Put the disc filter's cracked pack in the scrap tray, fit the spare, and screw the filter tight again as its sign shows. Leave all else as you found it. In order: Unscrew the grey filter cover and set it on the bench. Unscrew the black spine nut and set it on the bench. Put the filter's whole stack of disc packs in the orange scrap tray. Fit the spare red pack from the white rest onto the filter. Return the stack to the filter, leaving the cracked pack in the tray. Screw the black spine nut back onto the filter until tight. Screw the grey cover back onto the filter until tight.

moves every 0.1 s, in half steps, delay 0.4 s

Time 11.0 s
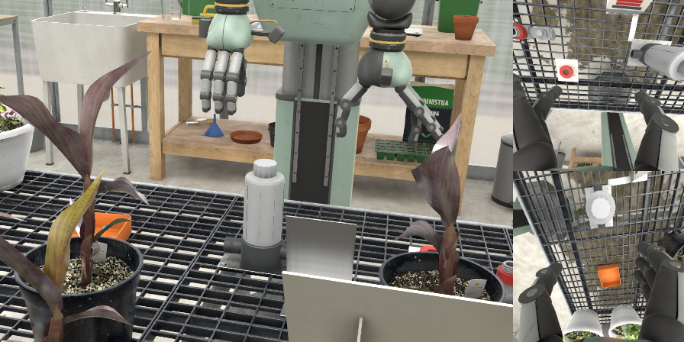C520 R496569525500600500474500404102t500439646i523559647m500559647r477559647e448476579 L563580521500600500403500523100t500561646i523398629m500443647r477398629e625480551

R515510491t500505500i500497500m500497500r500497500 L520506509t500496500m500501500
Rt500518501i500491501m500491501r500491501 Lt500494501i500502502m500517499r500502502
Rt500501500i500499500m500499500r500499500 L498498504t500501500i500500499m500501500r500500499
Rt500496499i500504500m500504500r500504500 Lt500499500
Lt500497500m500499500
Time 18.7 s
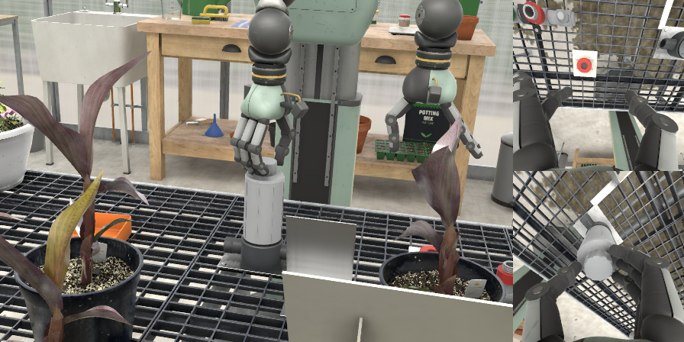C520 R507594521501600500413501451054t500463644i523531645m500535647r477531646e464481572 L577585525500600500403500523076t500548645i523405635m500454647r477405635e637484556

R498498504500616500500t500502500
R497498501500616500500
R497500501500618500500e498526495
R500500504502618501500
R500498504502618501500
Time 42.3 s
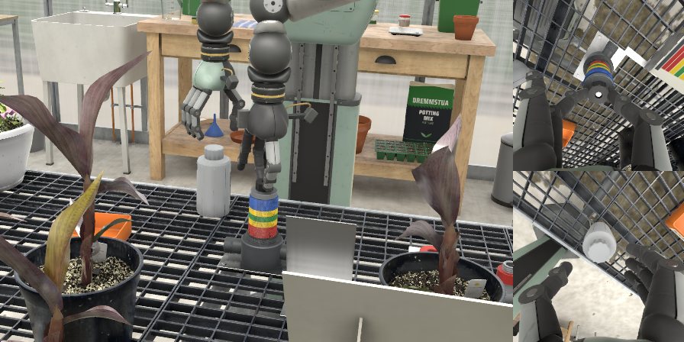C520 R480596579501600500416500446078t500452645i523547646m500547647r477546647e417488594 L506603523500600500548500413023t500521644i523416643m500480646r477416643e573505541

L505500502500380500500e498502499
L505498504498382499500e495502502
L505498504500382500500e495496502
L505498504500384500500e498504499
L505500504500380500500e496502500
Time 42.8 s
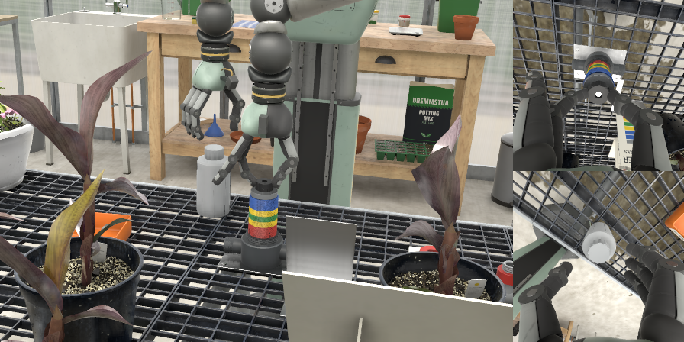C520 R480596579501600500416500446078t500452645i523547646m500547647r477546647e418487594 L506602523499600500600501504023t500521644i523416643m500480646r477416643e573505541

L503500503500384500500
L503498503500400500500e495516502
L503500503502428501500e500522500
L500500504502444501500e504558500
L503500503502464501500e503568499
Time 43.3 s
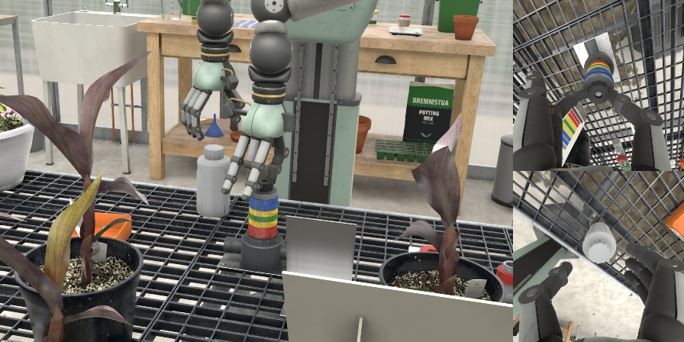C520 R480596579501600500416500446078t500452645i523547646m500547647r477546647e418488594 L506602523500600499541501591023t500521644i523416643m500481646r477416643e573506541

hold
hold
hold
hold
hold
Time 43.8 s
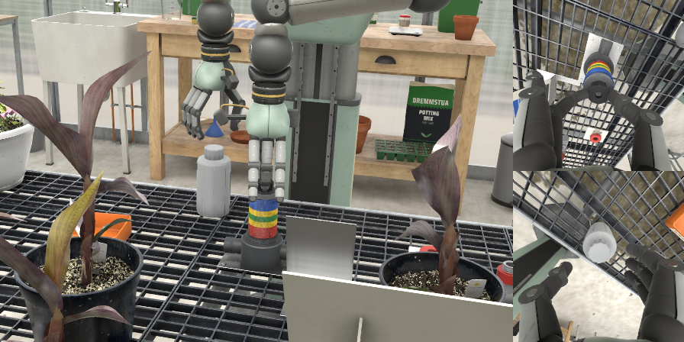C520 R480595579501600500416500446078t500452645i523547646m500547647r477546647e418487594 L506602523499600500497500600023t500521644i523416643m500481646r477416643e575516541

hold
R504498500 L503500503500500500500
R507498499
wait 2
R501498503
Lt500477490i500496498m500538479r500496498
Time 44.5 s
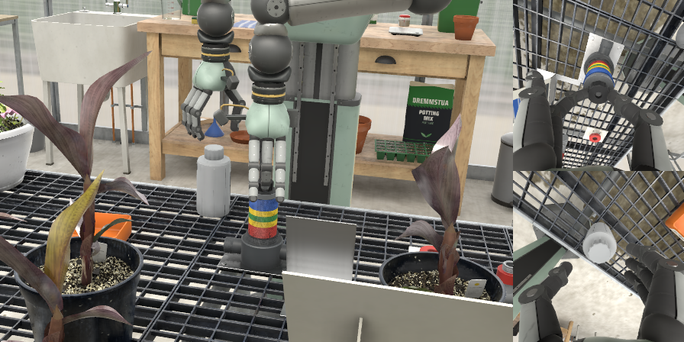C520 R480596579501600500416500446078t500452645i523547646m500547647r477546647e418487594 L506602523500600500498500600023t500521644i523416643m500480646r477416643e575516541

Lt500492497i500499499m500515495r500499499
Lt500501500i500501500m500500501r500501500
L502500501500502500500m500500501
L502500501500506500500t500501500m500500499e492490499
L502500501500516500500i500498500m500501499r500498500e492480499
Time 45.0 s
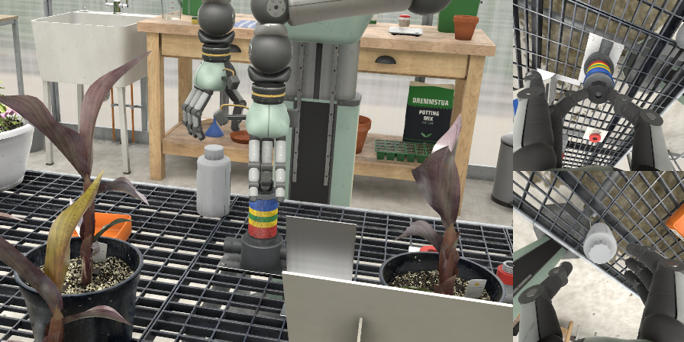C520 R480595579501600500416500446078t500452645i523547646m500547647r477546647e418487594 L506602523500600500498500600024t500522644i523414642m500480647r477414642e575516541

L502498501500532500500t500503500i500496498m500497499r500496498
L502496501502560501500t500507500i500491495m500493499r500491495
L504498502500584500500t500509500i500488492m500492499r500488492
L502498501500602500500t500506500m500495500e492474499
L502498501500614500500t500502500i500492494r500492494
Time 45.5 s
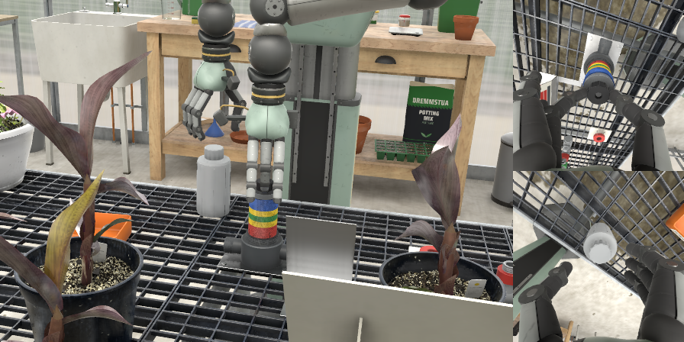C520 R480595579501600500416500446078t500452645i523547646m500547647r477546647e418488594 L506603523500600500511500599030t500525644i523414642m500477647r477414642e574513541

L502496501500620500500i500494495r500494495
L503500503500620500500i500495495m500501500r500495495
L502498501500618500500m500501500e484470506
L502498501500618500500i500497497r500497497
L502496501500616500500i500498498r500498498
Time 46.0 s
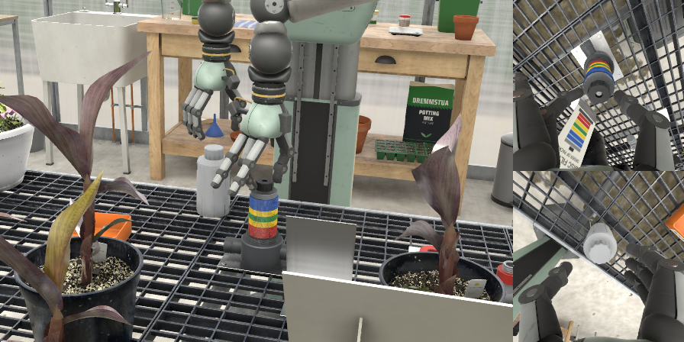C520 R480596579501600500416500446078t500452645i523547646m500547647r477546647e418488594 L506603523500600500587500549044t500532644i523401633m500470646r477401633e573507541

L503498503500616500500e485468509
L501498503500618500500
L502498501498620499500
L502496501500616500500i500498498r500498498
L503498503500616500500i500495496e481466513
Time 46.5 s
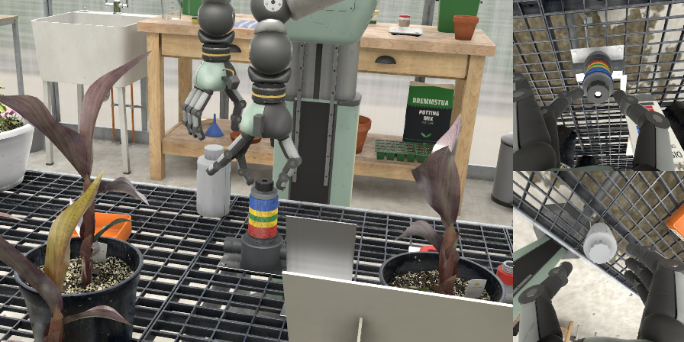C520 R480596579501600500416500446078t500452645i523547646m500547647r477546647e418488594 L506603523500600500583500444043t500531644i523402633m500471646r477402633e571498542

L504498502500618500500r500495495
L502498501500618500500i500494494
L502498501500618500500i500497497
L502498501500616500500i500497497
L502498501500616500500e483484512
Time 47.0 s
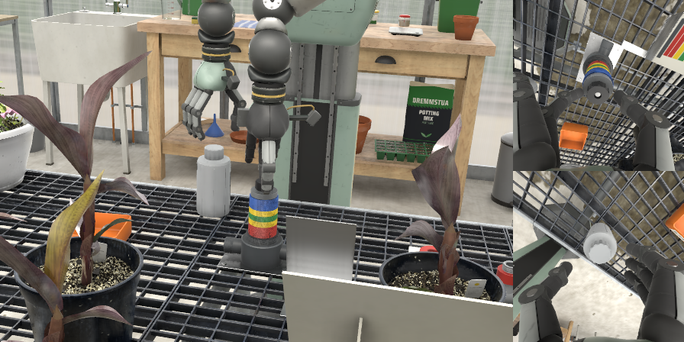C520 R480595579501600500416500446078t500452645i523547646m500547647r477546647e418488594 L506603523500600500475500403043t500531644i523400631m500471646r477403634e566489546

L501498503500614500500e491496505
L504498502499612502500e498502499
L504498502499614502500e501504498
L504498502498610499500e501506498
L501498503498610499500e499508497
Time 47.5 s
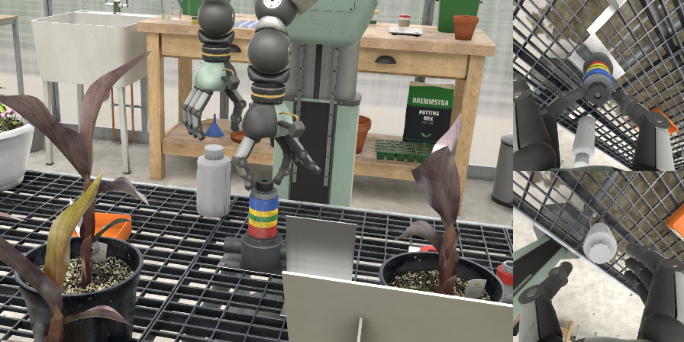C520 R480595579501600500416500446078t500452645i523547646m500547647r477546647e418488594 L506603523500600501406501466043t500531644i523400631m500471646r477402633e562483549

L501498503500612500500e498504499
L504498502500610500500e495500502
L504498502500616500500
L502498501500616500500
L502498501498608499500e482490511
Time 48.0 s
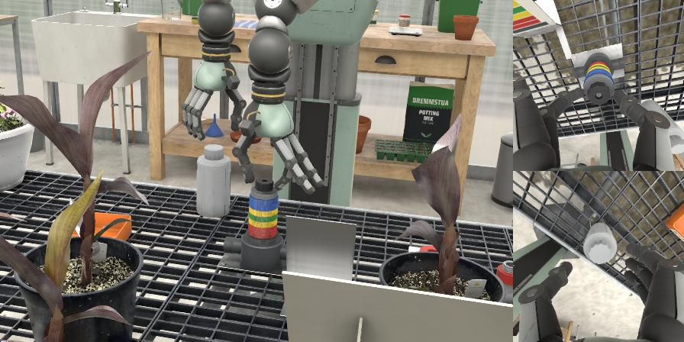C520 R480595579501600500416500446078t500452645i523547646m500547647r477546647e418488594 L506602523500600500424500565043t500531644i523400631m500471646r477402633e562483549

L501498503498590499500
L501498503500560500500e477486516
hold
L504496502500504500500
hold
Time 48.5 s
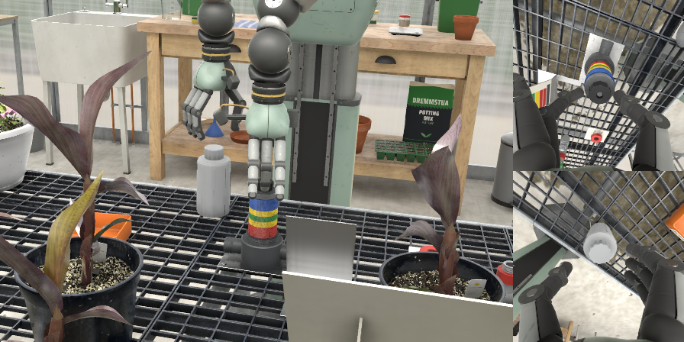C520 R480595579501600500416500446078t500452645i523547646m500547647r477546647e418488594 L506603523500600500514500599043t500531644i523400631m500471646r477402633e558479552

L504498502
hold
Lt500499500i500498498m500502500
Lt500495500m500505500
Lt500492500m500508500
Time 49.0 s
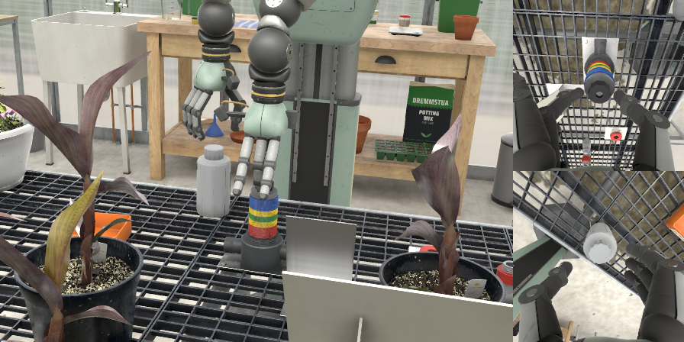C520 R480595579501600500416501446078t500452645i523547646m500547647r477546647e418488594 L506602523500600500526500597043t500531644i523400631m500471646r477402633e556477554

L502500501500498500500t500489500m500510500
Lt500489500m500510500
L503498503t500499500m500503499r500496496
L504498502499496502500t500494497i500500499m500511495r500498498
L502500501500482500500t500489495i500503503m500520491r500501501
L501500503500464500500t500487495i500505504m500521491r500504503
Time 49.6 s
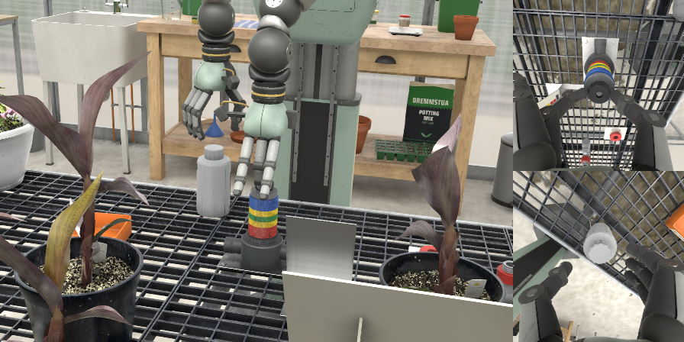C520 R480595579501600500416500446078t500452645i523547646m500547647r477546647e418488594 L506603523500600500525500597028t500525645i523400632m500479647r477402633e556478554

L501498503500438500500t500485495i500505504m500522492r500505503e526530477
L503496503499414502500i500505504r500505504
L501498503499396502500i500505503r500507504e539550467
L501498503500388500500t500487496r500507504e538568464
L501498503502382501500i500503502m500522491
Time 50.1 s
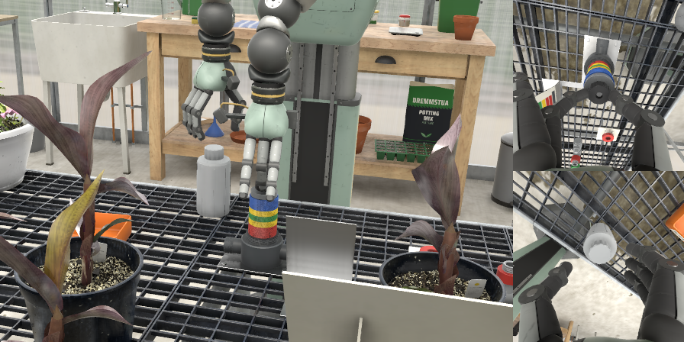C520 R480596579501600500416501446078t500452645i523547646m500547647r477546647e418488594 L506603523500600500505500600026t500524644i523405636m500480646r477406636e559480551

L501500503502382501500i500506503r500506503
L501498503500382500500r500506503
L501498503499384502500
L501500503499386502500i500505502r500504502
L502500501500386500500i500505502r500503501e502522496
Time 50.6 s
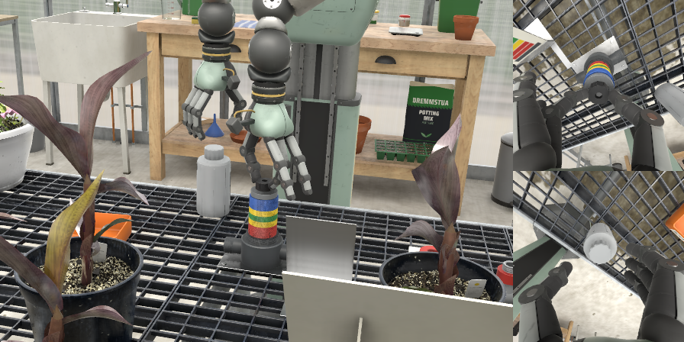C520 R481595579501600500416500446078t500452645i523547646m500547647r477546647e418488594 L506602523500600500418500557025t500523644i523411640m500480646r477415642e569493544

L500498500500386500500
L499498502500382500500
L502500501499384502500e506528496
L502500501499384502500e503512499
L502498501499382502500e500504500
